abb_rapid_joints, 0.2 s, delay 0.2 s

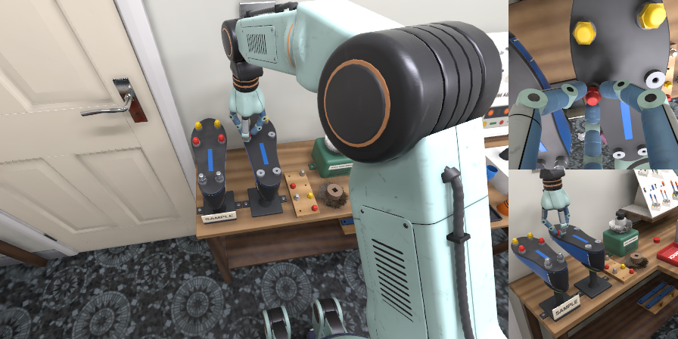R joints -15 25 74 -3 70 149, 532 140 202, 0 0 -100, -68 -73 0, 18, tips 0 -17 146, 15 8 146, -16 8 147. Torso joints 164. Base. Head -9 52. Camera 55 198 647, 61 -10 -79, -16 -99 0
MoveAbsJ [-15.2,24.6,74.1,-3.4,70.3,149.1], vmax, fine, tool0;
g_MoveTo 17.9;
Set_thumb [0.0,-16.6,146.4];
Set_index [14.7,8.2,146.0];
Set_middle [-15.5,8.0,147.1];
Set_torso [163.6];
Set_base [0.0,0.0,0.0];
Set_head [-9.2,52.0];

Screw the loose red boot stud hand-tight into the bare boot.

MoveAbsJ [-15.4,24.7,74.0,-3.7,70.5,98.1], vmax, fine, tool0;
g_MoveTo 22.4;
Set_thumb [0.0,-18.1,146.4];
Set_index [16.7,9.2,146.2];
Set_middle [-17.1,9.2,147.1];
Set_base [-0.2,0.2,0.0];
